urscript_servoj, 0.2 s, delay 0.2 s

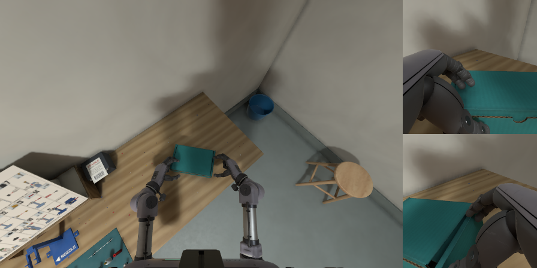R joints -29 -9 118 44 -50 -5, 331 -79 78, 10 74 -66, 100 -7 7, 76, tips 15 1 125, 25 91 126, 5 93 125, -11 40 66, -27 38 60. L joints -36 -6 124 43 -38 -11, 318 128 93, 27 -62 -74, -96 -13 -24, 65, tips 15 -7 125, 24 -83 126, 5 -90 126, -12 -42 59, -27 -39 53. Torso joints 684. Base. Head 0 69. Camera 216 0 851, 36 0 -93, 0 -100 0
servoj([-0.5001, -0.1542, 2.0569, 0.7651, -0.8704, -0.0926]) # right
rq_move(52) # right
set_thumb([0.015, 0.001, 0.125]) # right
set_index([0.025, 0.091, 0.126]) # right
set_middle([0.005, 0.093, 0.125]) # right
set_ring([-0.011, 0.040, 0.066]) # right
set_little([-0.027, 0.038, 0.060]) # right
servoj([-0.6328, -0.0997, 2.1654, 0.7488, -0.6659, -0.1868]) # left
rq_move(84) # left
set_thumb([0.015, -0.007, 0.125]) # left
set_index([0.024, -0.083, 0.126]) # left
set_middle([0.005, -0.090, 0.126]) # left
set_ring([-0.012, -0.042, 0.059]) # left
set_little([-0.027, -0.039, 0.053]) # left
set_torso([0.684])
set_base([0.000, 0.000, 0.0000])
set_head([0.0010, 1.2015])

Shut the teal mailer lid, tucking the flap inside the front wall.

servoj([-0.5107, -0.1495, 2.1165, 0.7244, -0.9170, -0.0273]) # right
rq_move(54) # right
set_thumb([0.015, 0.001, 0.124]) # right
set_index([0.024, 0.092, 0.125]) # right
servoj([-0.6565, -0.0681, 2.1409, 0.8559, -0.5991, -0.2727]) # left
rq_move(102) # left
set_thumb([0.015, -0.010, 0.124]) # left
set_index([0.024, -0.081, 0.125]) # left
set_middle([0.005, -0.083, 0.125]) # left
set_ring([-0.011, -0.041, 0.059]) # left
set_base([0.000, 0.000, 0.0001])
set_head([-0.0001, 1.2014])
